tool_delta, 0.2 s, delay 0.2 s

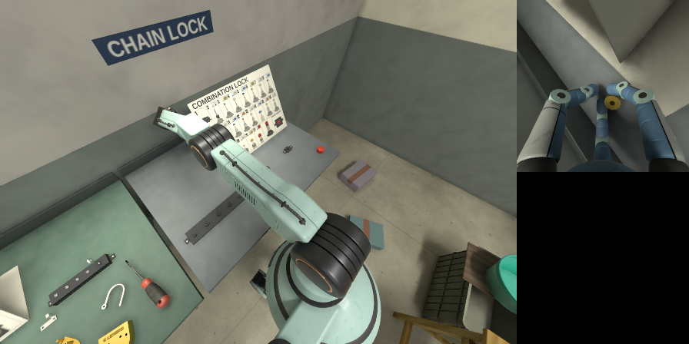R -273 653 692, 36 81 46, -50 59 -64, 16, tips 0 -16 147, 14 6 146, -14 7 146. Base. Camera 672, 0 82 58, 100 0 0

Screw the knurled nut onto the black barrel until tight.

R497537474476499501499t500500500i499502500m501502501 B500500500
